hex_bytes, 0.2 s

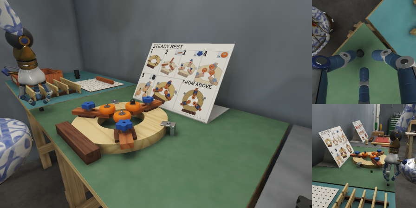R -494 228 670, -15 96 24, 49 -14 86, 32, tips 0 -24 146, 21 12 147, -20 12 147. Base. Camera 279, 0 35 94, 100 1 0

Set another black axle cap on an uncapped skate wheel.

80480384C80580C801C6F800800800800800800800800800800800800
